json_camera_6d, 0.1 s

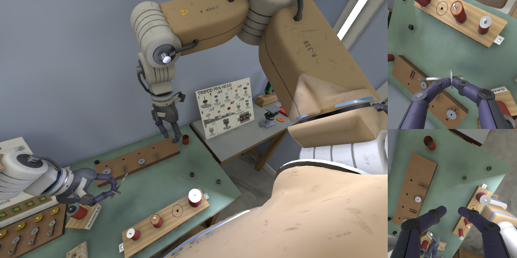R -84 30 456, 0 72 69, 78 43 -45, 20, tips 0 -19 146, 0 18 147. L -281 209 438, 27 52 81, -43 82 -38, 0, tips 0 6 145, 0 -7 146. Base. Camera 611, 0 -73 -69
{"right": {"position": [-0.084, 0.030, 0.456], "rotation": [0.626, -0.537, 0.565, 0.780, 0.433, -0.452], "gripper": 0.020, "thumb": [0.000, -0.019, 0.146], "index": [0.000, 0.018, 0.147]}, "left": {"position": [-0.281, 0.209, 0.438], "rotation": [0.862, 0.241, -0.446, -0.428, 0.818, -0.384], "gripper": 0.000, "thumb": [0.000, 0.006, 0.145], "index": [0.000, -0.007, 0.146]}, "base": [0.000, 0.000, 0.000]}

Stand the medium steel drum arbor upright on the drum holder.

{"right": {"position": [-0.100, 0.040, 0.447], "rotation": [0.626, -0.536, 0.566, 0.780, 0.433, -0.452], "gripper": 0.020, "thumb": [0.000, -0.019, 0.146], "index": [0.000, 0.018, 0.147]}, "left": {"position": [-0.260, 0.200, 0.443], "rotation": [0.823, 0.273, -0.499, -0.389, 0.910, -0.142], "gripper": 0.000, "thumb": [0.000, -0.007, 0.138], "index": [0.000, 0.014, 0.135]}, "base": [0.000, 0.000, 0.000]}
